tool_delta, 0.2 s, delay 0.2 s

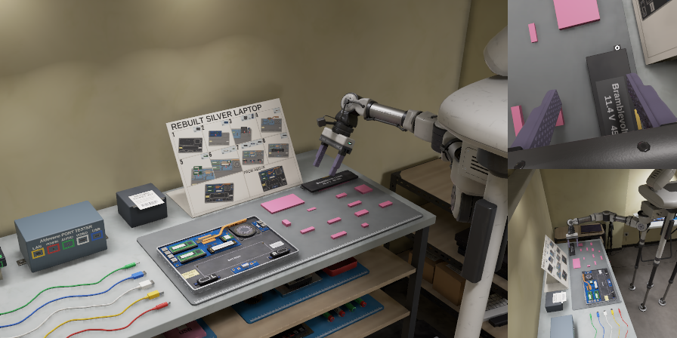R 228 873 1785, -40 88 -27, -54 1 84, 70. Base. Camera 962, 0 44 90, 100 0 0

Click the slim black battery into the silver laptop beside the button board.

R457523491500498501500 B500500500
